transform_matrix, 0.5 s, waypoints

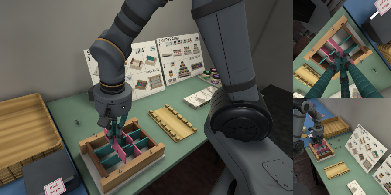R 461 31 110, 0 0 -100, 16 99 0, 9. Base. Camera 163 255 539, 52 -64 -57, -74 -67 8
matrix: -0.987 0.159 -0.005 0.461 0.159 0.987 0.001 0.031 0.005 0.000 -1.000 0.110; gripper: 0.009
base: 0.000 0.000 0.000

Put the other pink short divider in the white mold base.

matrix: -0.987 0.158 -0.004 0.460 0.158 0.987 0.001 0.031 0.004 0.001 -1.000 0.087; gripper: 0.000
